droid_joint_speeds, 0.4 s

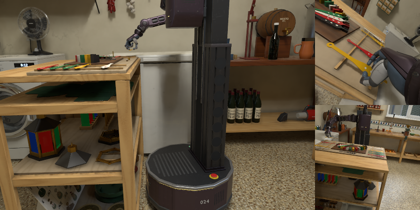R joints 99 125 -114 117 86 -40 2, 266 -464 891, 3 17 -99, 98 -18 0, 12, tips 14 21 91, 14 55 92, 5 36 59, -8 34 52, -18 33 47. Torso joints 653. Base. Camera 419 1175 944, -19 -94 -27, -98 20 -2

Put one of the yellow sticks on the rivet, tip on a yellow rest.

[-0.02, -0.04, 0.11, 0.06, 0.05, -0.09, 0.00, 0.89, 0.000, 0.000, 0.000, 0.000, 0.000, 0.000, 0.000, 0.000, 0.000, 0.000, 0.000, 0.000, 0.000, 0.000, 0.000, 0.000, 0.000, 0.000, 0.000]
